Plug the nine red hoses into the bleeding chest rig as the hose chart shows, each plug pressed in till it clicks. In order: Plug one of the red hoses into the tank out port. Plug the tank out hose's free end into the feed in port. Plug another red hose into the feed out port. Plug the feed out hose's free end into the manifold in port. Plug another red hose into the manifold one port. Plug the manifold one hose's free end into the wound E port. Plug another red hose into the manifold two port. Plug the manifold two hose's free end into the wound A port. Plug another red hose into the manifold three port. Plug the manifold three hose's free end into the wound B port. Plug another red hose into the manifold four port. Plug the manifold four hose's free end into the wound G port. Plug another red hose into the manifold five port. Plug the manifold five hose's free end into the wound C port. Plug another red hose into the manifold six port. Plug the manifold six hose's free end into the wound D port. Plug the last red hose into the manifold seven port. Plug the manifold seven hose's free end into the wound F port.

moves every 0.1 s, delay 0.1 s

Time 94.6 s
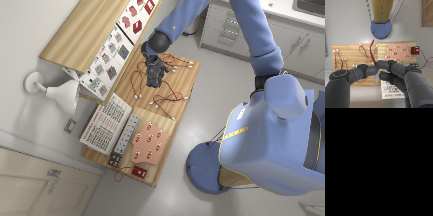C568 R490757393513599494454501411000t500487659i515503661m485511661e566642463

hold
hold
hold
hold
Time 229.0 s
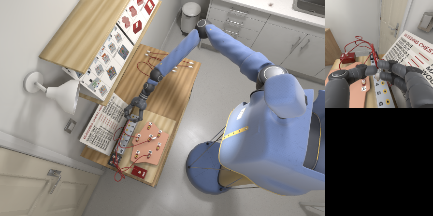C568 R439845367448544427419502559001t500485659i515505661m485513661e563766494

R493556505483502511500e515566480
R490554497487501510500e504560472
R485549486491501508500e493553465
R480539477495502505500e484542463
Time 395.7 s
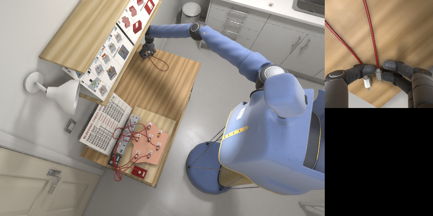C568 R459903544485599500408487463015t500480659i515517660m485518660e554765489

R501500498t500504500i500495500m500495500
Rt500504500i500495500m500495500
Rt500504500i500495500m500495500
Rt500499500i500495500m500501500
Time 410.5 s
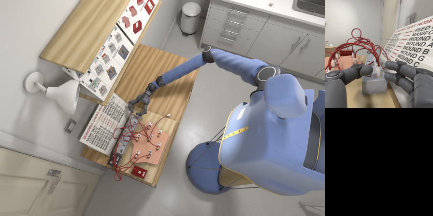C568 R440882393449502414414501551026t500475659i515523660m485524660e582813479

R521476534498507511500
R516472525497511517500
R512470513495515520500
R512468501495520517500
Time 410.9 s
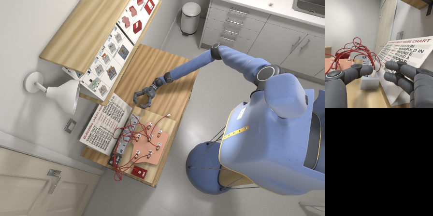C568 R448871408439489422423487562026t500475659i515523660m485523660e597813486

R515465494495524513500e547527489
R520464486495526507500e547523489
R524466480495527502500e546522487
R526469475495527498500e540523483
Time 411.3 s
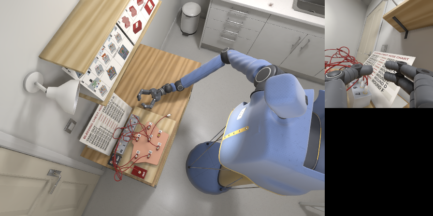C568 R455856406418476448451481585026t500475659i515523660m485523660e617822483

R526473471495527495500e533526477
R527477469495526492500e527531470
R528480468495526490500e522538460
R529483467495526489500e516544448
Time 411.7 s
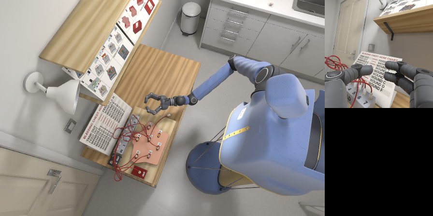C568 R466845395403483484486489598026t500475659i515523660m485523660e632832475

R529487468495524488500e505546440
R527493471496521488500e501544436
R524496474497519488500e501543429
R522499477497517487500
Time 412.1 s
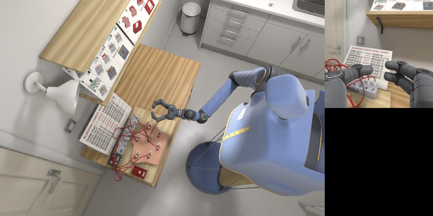C568 R478841384401501517517495598026t500475659i515523660m485523660e636850452

R523503479497515485500e501536419
R525508481497514483500e499531419
R526515485496511480500e503525417
R525523490495507476500e508519419
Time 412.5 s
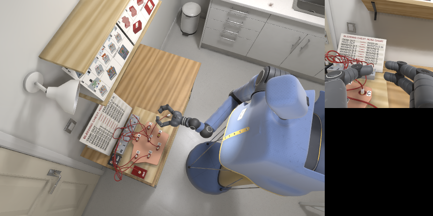C568 R489845377410524535534493594026t500475659i515523660m485523660e637865420

R521529499494500474500e515512430
R516532507493495474500e519507440
R511533514493491476500e514504452
R507531517492488478500e505502462
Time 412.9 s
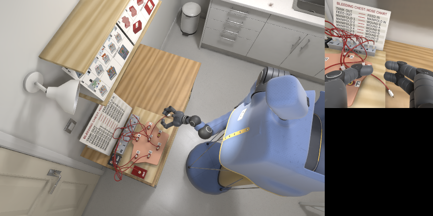C568 R497857378422555531530489595026t500475659i515523660m485523660e644870392

R504531520491486479500e495502482
R502527520492486482500e490501491
R501523519492486484500e490502469
R501521517492488486500e487501459
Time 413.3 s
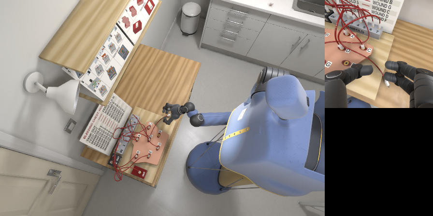C568 R499871386439579509507494600026t500475659i515523660m485523660e644871382

R503522516493488487500e479500478
R506526519492486485500e473501501
R509530519492486485500e476501512
R512529510495492490500
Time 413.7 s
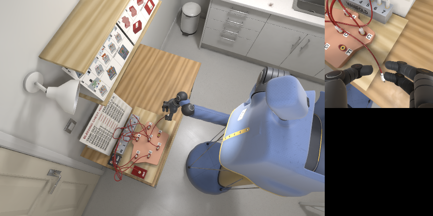C568 R501884394461591485484509598026t500475659i515523660m485523660e636871370

R513525499
R508516495
R502508496501500499500
R499503498
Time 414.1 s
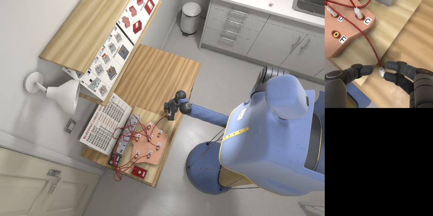C568 R505894395467592480480514597026t500475659i515523660m485523660e635871365

hold
hold
hold
R501499499
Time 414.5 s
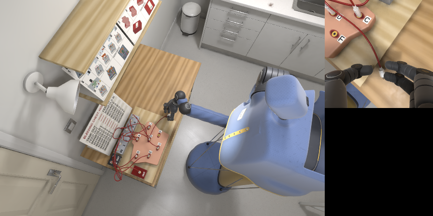C568 R505895395468593480480514597026t500475659i515523660m485523660e634871366

R501500500
R501502501501501501500
R501502501501502501500
R501502501
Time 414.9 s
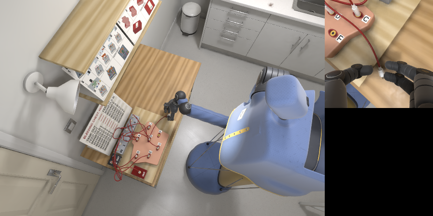C568 R505896396467592481481513597026t500475659i515523660m485523660e634871364

R502502502500501500500
R502503502500502500500
R501502501
R501502500500501501500
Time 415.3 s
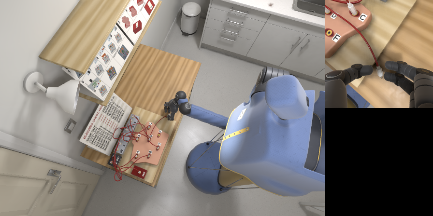C568 R506897397466592482483513598026t500475659i515523660m485523660e634870361

R500503499
R499504498
R499504498e498501504
R499504498e498501507
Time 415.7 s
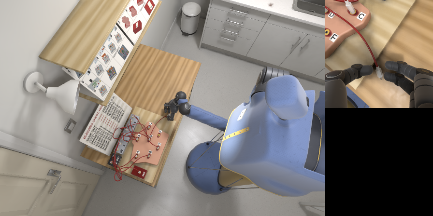C568 R505899397465592482484513598026t500475659i515523660m485523660e633870356

R498504499
R498503498e496500502
R499504497e497500505
R499503498e497500503
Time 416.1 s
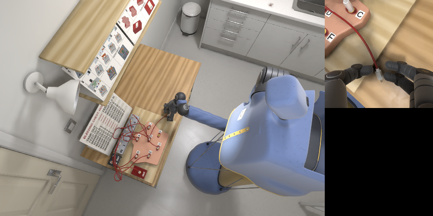C568 R504901397465592482484513598026t500475659i515523660m485523660e631870357

R501499499e499500500
R501498500t500500501e501501501
hold
hold
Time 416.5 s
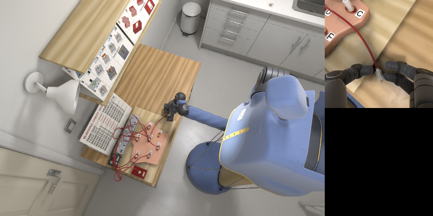C568 R505902397465592482484513598026t500475659i515523660m485523660e631870358

hold
hold
R499500498t500503500i500498500m500497500
R499501498t500505500i500495500m500495500
Rm500495500
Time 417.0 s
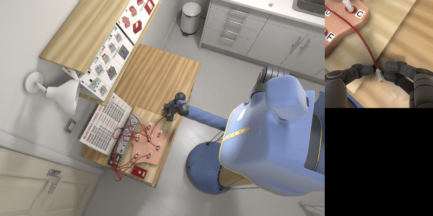C568 R504902396465592482484513598023t500477658i515522660m485522660e631870358

R500501500i500495500m500495500
Rt500503500i500495500m500495500
Rt500503500i500495500m500495500
Rt500503500i500495500m500495499
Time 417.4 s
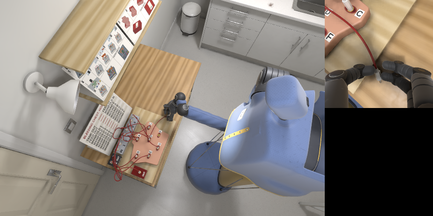C568 R504902397465592482484513598013t500480658i515516660m485516660e631870358

Rt500504500i500495500m500494499
Rt500499500i500495500m500500499
Ri500495500m500501500
Rt500500501i500501500m500499500
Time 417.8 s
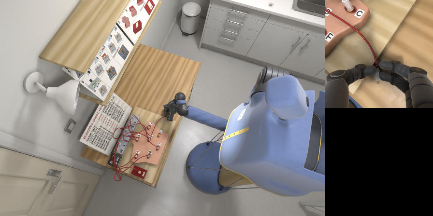C568 R504902397465592482484513598006t500483658i515511660m485512660e631870358

Rt500503499i500500499m500496499
R500497498i500500499
R500496498t500503499i500498499
R501493499t500503499m500497499
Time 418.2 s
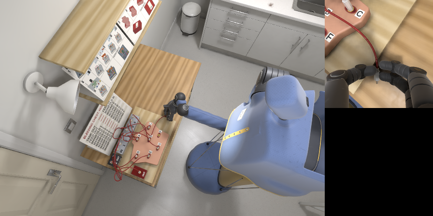C568 R504902397465592482484513598005t500483658i515510659m485511660e631870358

R501491499t500504499i500498499
R501490499i500498499m500496498
R500491499t500505498i500498499m500495498
R500494499i500497500m500494498
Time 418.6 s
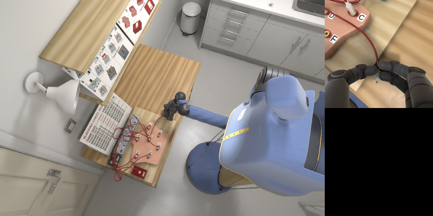C568 R504898396465592482484513598002t500485658i515507658m485511660e633871363

Ri500498500
Rt500505497
Rt500506497i500498499m500493497
R501498499
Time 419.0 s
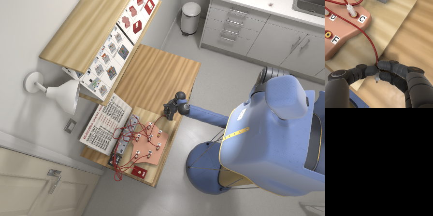C568 R504898396465592482484513598001t500485658i515506658m485511661e633871365

R501496499
R500493499
R500487499
R501481497501500500500
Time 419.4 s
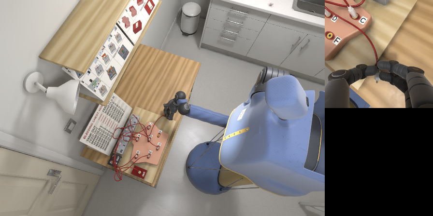C568 R504896397465592482484513598001t500485659i515506658m485511661e633871367

R501474491507498504500i500498499m500492496
R501470485513497509500
R502476483514497510500t500508496i500497499m500491496
R501484485512497509500t500509495i500496498m500490495
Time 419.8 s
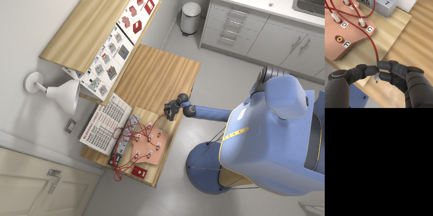C568 R504885393459591493481498598000t500485659i515505658m485511661e640871381

R499487487512497509500t500510494i500496498m500489495
R498486485513496511500t500512493i500495498m500487494
R499483481515495515500i500496498m500486493
R501478475516494519500t500512493e528493515
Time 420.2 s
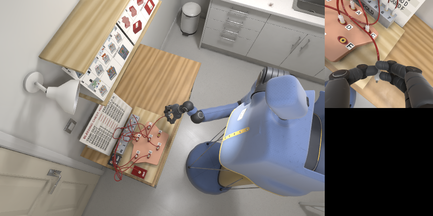C568 R504880388446583509478476594000t500487659i515501656m485512662e648869401

R502476472515493522500t500513492i500497498e541490513
R502476472511492523500e550485521
R501477473505490524500e547479540
R499480475499489524500e536474561
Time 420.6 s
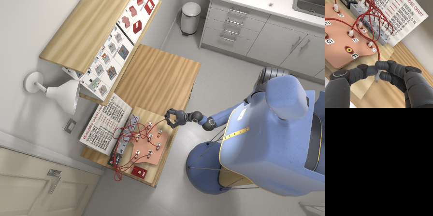C568 R503870378422560516480451585000t500487659i515500656m485512662e662866406

R498485477494487522500
R496488480490485519500
R494492482486484517500
R492495484483484515500
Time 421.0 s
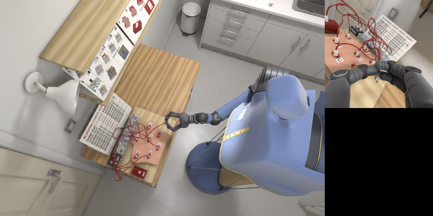C568 R502863369407538500481452585000t500487659i515500656m485512662e672856430

R491499485480483512500
R489503486478483509500
R486507487476486504500
R482513486476489500500e477497514
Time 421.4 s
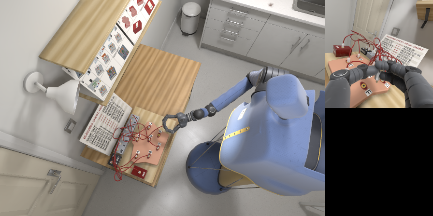C568 R496863361406514469466476591000t500488659i515500656m485512662e667846450

R479525483481494496500
R479534483488498494500
R486535488495499496500
R493531494
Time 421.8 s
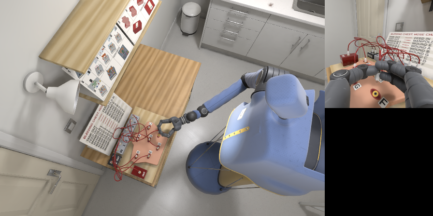C568 R488874354409510460460501592000t500488659i515500656m485512662e658850448

R497521498500500499500t500512492m500485492
R499510499t500511493i500498499m500486493
R500503499t500510494i500498500m500487494
Rt500506496i500501501m500489495
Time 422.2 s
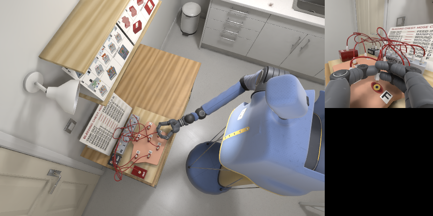C568 R486882354409511459459502591000t500487659i515500657m485512662e656852444

Ri500501501
hold
hold
R501499500
R503500500
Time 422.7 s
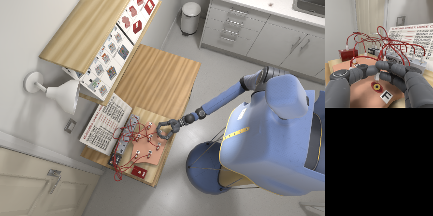C568 R486882354409511460459502591000t500487659i515501657m485512662e656852444

R505500501501500501500
R505499501
R504499501501500501500
R504499500e501496506
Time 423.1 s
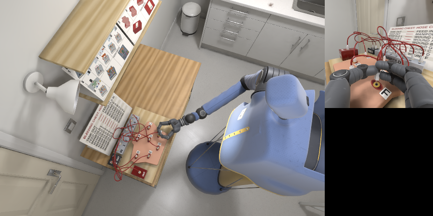C568 R488883355409511460459501591000t500487659i515501657m485512662e658852445

R503500500501500500500e500497505
R500501499
R498503497
R497503496
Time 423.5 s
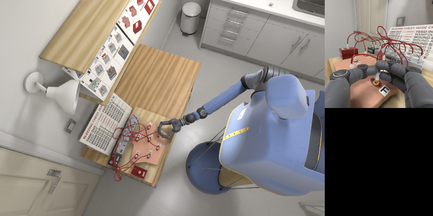C568 R489883355409511460460500591000t500487659i515501657m485512662e658851446

R497503497
R498503498
R498504498
R498504497
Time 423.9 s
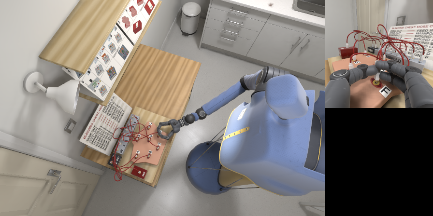C568 R487885355409511460460500591000t500487659i515501657m485512662e657852445

R498503497
R498504498t500507495
R501499499t500509495i500499500m500488495
R501498499t500509494i500498499m500488494
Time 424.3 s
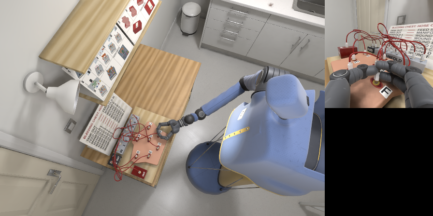C568 R486886354409511460459500591000t500487660i515501658m485512662e656853444

hold
R500499498
hold
hold
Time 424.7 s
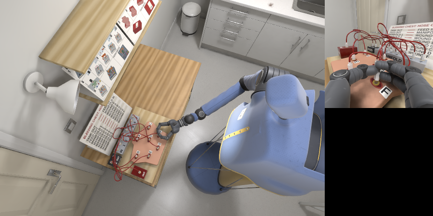C568 R486886354409511460459500591000t500487660i515501657m485512662e656853444

R500500498500500501500t500510494i500498499m500487494
R501503498499500504500t500511492i500497498m500486493
R502506497497500506500t500513492i500496498m500485492
R504507497497500507500
